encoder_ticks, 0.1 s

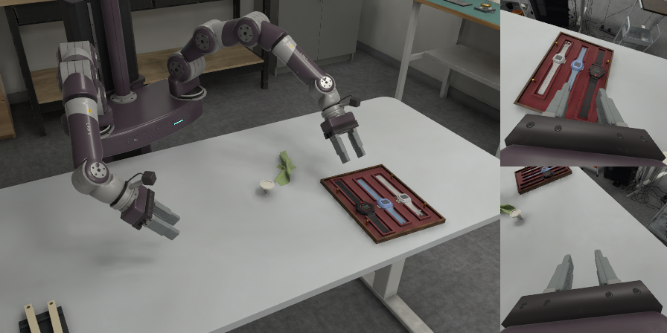R joints 28 24 50 50 -124 -59 -110, 584 -284 111, 47 56 -68, 77 -63 1, 42. L joints 15 43 16 68 -116 -22 -81, 705 278 114, 71 -16 -68, -21 -98 1, 50. Torso joints 559. Base. Camera 1324 -775 869, -58 59 -56, 71 71 1
2363,2322,2616,2614,637,1373,792,42,2213,2538,2227,2816,724,1797,1131,50,559,0,0,2048

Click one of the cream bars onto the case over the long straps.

2414,2292,2640,2642,662,1420,799,42,2213,2539,2226,2816,723,1798,1132,50,559,0,0,2048
